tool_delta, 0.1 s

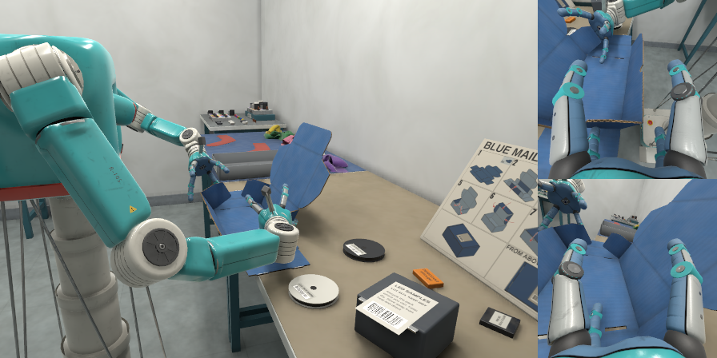R 9 360 891, -8 6 100, 87 49 4, 126, tips 0 -73 123, 73 0 123, 0 71 123, -68 0 125. L -187 334 1038, 36 48 -80, -50 -62 -60, 126, tips 0 73 123, 72 0 123, 0 -73 123, -73 0 123. Base. Camera 1229, 0 29 96, 100 0 0

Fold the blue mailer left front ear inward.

R487503499499498498490t500500500i500500500m500491504r460500471 L489487470500500500499t500499500i499500500m500501500r501500500 B500500500
